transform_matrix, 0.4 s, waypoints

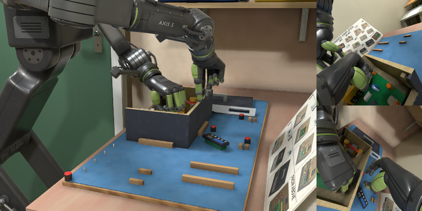R 500 -138 137, 0 0 -100, 26 96 0, 24, tips 15 28 124, 24 66 126, 7 66 125, -10 40 66, -21 39 60. L 418 -175 70, 27 -25 -93, -70 62 -37, 0, tips 21 -44 81, 17 -51 126, 6 -44 75, -10 -40 66, -22 -38 60. Base. Camera 532 -1081 390, -16 94 -29, 99 16 -1
right matrix: -0.964 0.264 0.004 0.500 0.264 0.964 0.002 -0.138 -0.004 0.003 -1.000 0.137; gripper: 0.024; thumb: 0.015 0.028 0.124; index: 0.024 0.066 0.126; middle: 0.007 0.066 0.125; ring: -0.010 0.040 0.066; little: -0.021 0.039 0.060
left matrix: -0.665 -0.697 0.268 0.418 -0.747 0.616 -0.252 -0.175 0.010 -0.368 -0.930 0.070; gripper: 0.000; thumb: 0.021 -0.044 0.081; index: 0.017 -0.051 0.126; middle: 0.006 -0.044 0.075; ring: -0.010 -0.040 0.066; little: -0.022 -0.038 0.060
base: 0.000 0.000 0.000

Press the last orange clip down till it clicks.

right matrix: -0.964 0.264 0.003 0.501 0.264 0.964 0.002 -0.139 -0.002 0.003 -1.000 0.137
left matrix: -0.659 -0.712 0.244 0.418 -0.752 0.623 -0.215 -0.171 0.002 -0.325 -0.946 0.052; index: 0.018 -0.046 0.123
